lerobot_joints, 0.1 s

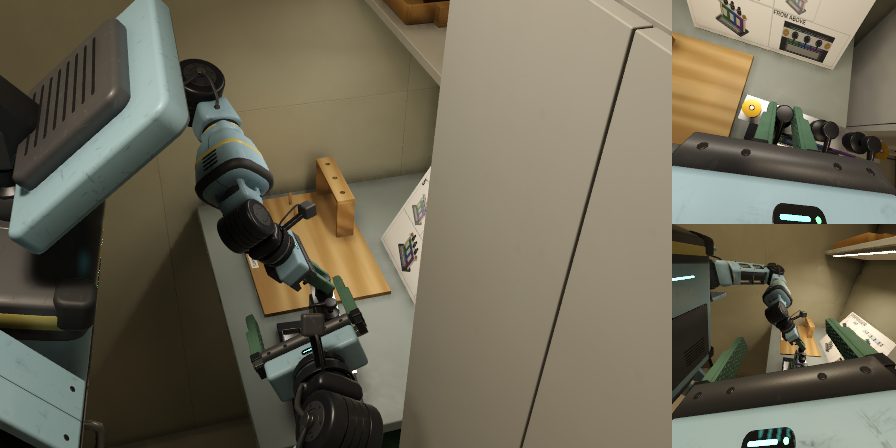R joints 50 36 -16 122 -62 66 -55, 370 -91 411, -8 99 -7, 94 10 34, 110. L joints 107 50 -114 132 -145 78 103, 460 225 165, 65 10 -75, 15 -99 0, 21. Torso joints 494. Base. Camera 282 -795 1081, 15 78 -60, 98 -17 2
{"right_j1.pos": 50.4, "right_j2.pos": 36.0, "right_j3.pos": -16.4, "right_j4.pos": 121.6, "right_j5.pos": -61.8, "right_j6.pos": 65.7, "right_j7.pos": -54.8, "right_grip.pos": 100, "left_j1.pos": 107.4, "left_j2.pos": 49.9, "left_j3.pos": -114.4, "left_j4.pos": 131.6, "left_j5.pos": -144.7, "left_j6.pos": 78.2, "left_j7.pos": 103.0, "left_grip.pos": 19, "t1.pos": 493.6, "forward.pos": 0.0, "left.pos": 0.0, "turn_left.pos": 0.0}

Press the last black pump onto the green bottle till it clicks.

{"right_j1.pos": 50.0, "right_j2.pos": 36.1, "right_j3.pos": -16.4, "right_j4.pos": 121.5, "right_j5.pos": -61.8, "right_j6.pos": 65.8, "right_j7.pos": -55.0, "right_grip.pos": 100, "left_j1.pos": 107.4, "left_j2.pos": 49.7, "left_j3.pos": -114.3, "left_j4.pos": 131.6, "left_j5.pos": -144.5, "left_j6.pos": 78.3, "left_j7.pos": 103.0, "left_grip.pos": 0, "t1.pos": 494.3, "forward.pos": 0.1, "left.pos": -0.1, "turn_left.pos": 0.0}
